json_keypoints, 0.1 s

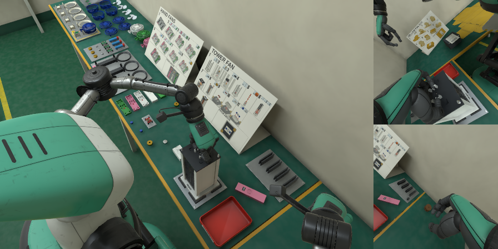R 449 -363 333, 1 0 -100, 100 5 1, 19, tips 15 30 124, 23 64 125, 6 64 125, -10 40 66, -22 39 60. L 415 3 233, 0 4 -100, 16 99 3, 16, tips 18 -25 107, 17 -67 108, 6 -45 63, -10 -43 56, -22 -42 51. Base. Camera 102 -333 985, 38 48 -79, 76 -65 -4
{"right": {"points": [448.6, -362.5, 452.7, 429.8, -363.5, 332.5, 469.0, -361.6, 332.8], "thumb": [15.3, 29.7, 124.4], "index": [23.4, 64.0, 125.2], "middle": [6.3, 64.0, 125.3], "ring": [-9.5, 40.2, 66.0], "little": [-21.7, 38.7, 59.9]}, "left": {"points": [415.3, -1.7, 353.4, 418.0, 20.4, 234.1, 412.3, -15.2, 232.8], "thumb": [17.5, -25.2, 106.8], "index": [17.2, -67.4, 107.7], "middle": [6.5, -45.1, 63.0], "ring": [-10.4, -42.9, 56.0], "little": [-22.1, -41.8, 50.9]}, "base": [0.0, 0.0, 0.000]}

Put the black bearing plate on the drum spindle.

{"right": {"points": [448.6, -362.5, 452.7, 429.7, -363.5, 332.5, 469.0, -361.6, 332.8], "thumb": [15.3, 29.6, 124.4], "middle": [6.3, 63.6, 125.4], "little": [-21.5, 38.6, 59.9]}, "left": {"points": [415.0, -1.7, 348.1, 416.4, 12.9, 228.6, 413.1, -7.8, 227.8], "thumb": [17.3, -31.4, 104.2], "index": [18.1, -60.8, 105.1], "middle": [6.5, -45.2, 63.0], "ring": [-10.7, -42.4, 55.9], "little": [-21.7, -41.8, 50.8]}, "base": [0.0, -0.1, 0.000]}
